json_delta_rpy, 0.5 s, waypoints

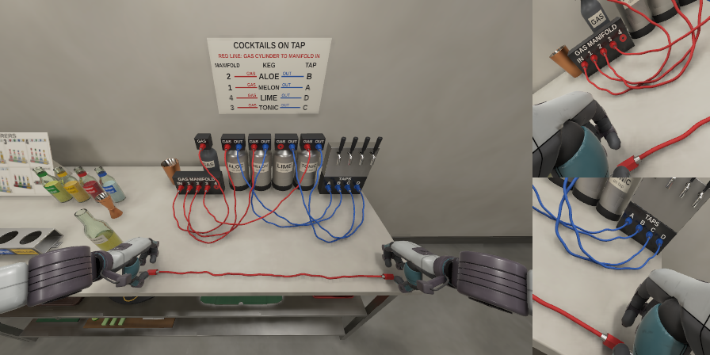R 450 -395 30, -2 0 -100, 100 -2 -2, 14, tips 24 34 133, 26 82 136, 9 55 93. L 464 373 28, -2 0 -100, -100 -2 2, 14, tips 24 -34 134, 26 -82 136, 9 -54 93. Base. Head 0 38. Camera 197 0 606, 79 0 -62, 0 -100 0

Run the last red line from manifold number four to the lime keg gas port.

{"right": {"position": {"x": 0.0, "y": 2.0, "z": -26.0}, "rotation": {"roll": -0.2, "pitch": 0.0, "yaw": 0.7}, "thumb": {"thumb_x": 0.0, "thumb_y": 0.1, "thumb_z": 0.0}, "index": {"index_x": 0.0, "index_y": 0.1, "index_z": 0.0}, "middle": {"middle_x": 0.0, "middle_y": -0.1, "middle_z": -0.3}}, "left": {"position": {"x": 0.0, "y": -2.0, "z": -24.0}, "rotation": {"roll": 0.2, "pitch": -0.5, "yaw": -0.1}, "thumb": {"thumb_x": 0.1, "thumb_y": 0.3, "thumb_z": 0.0}, "index": {"index_x": -0.3, "index_y": -0.1, "index_z": -0.1}, "middle": {"middle_x": 0.0, "middle_y": 0.0, "middle_z": -0.4}}, "base": {"forward": 0.6, "left": -0.1, "turn_left": 0.0}}
